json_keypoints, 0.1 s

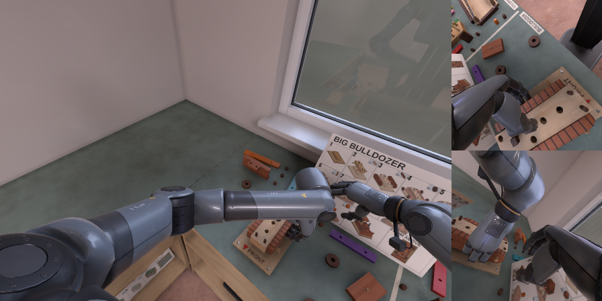R 590 -131 182, 19 29 -94, 50 79 35, 42, tips 17 18 124, 26 76 124, 6 76 125, -15 76 121. L 525 -5 78, 17 53 -83, 25 79 56, 42, tips 17 -18 123, 26 -76 125, 6 -76 124, -15 -76 121. Base. Head 24 42. Camera 127 34 727, 68 30 -67, 41 -91 0
{"right": {"points": [566.5, -165.2, 294.4, 574.0, -155.2, 171.1, 605.3, -106.2, 192.6], "thumb": [17.0, 17.6, 123.6], "index": [26.2, 75.9, 124.4], "middle": [5.6, 76.3, 124.7], "ring": [-15.2, 76.3, 121.0]}, "left": {"points": [504.4, -68.6, 177.8, 532.8, 19.8, 95.7, 517.2, -29.2, 61.0], "thumb": [17.0, -17.6, 123.3], "index": [26.2, -76.3, 125.1], "middle": [5.6, -76.0, 124.4], "ring": [-15.2, -76.0, 121.1]}, "base": [0.0, 0.0, 0.000], "head": [0.418, 0.732]}

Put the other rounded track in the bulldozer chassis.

{"right": {"points": [566.4, -164.9, 294.7, 573.9, -154.9, 171.4, 605.1, -106.0, 192.8], "thumb": [17.0, 17.4, 123.6], "index": [26.2, 76.2, 124.3], "middle": [5.6, 75.7, 124.7]}, "left": {"points": [505.2, -65.2, 177.6, 533.5, 23.1, 95.5, 518.0, -25.6, 60.9], "thumb": [17.1, -17.6, 123.3], "index": [26.1, -76.2, 125.0], "middle": [5.6, -75.8, 124.4], "ring": [-15.3, -76.1, 121.1]}}
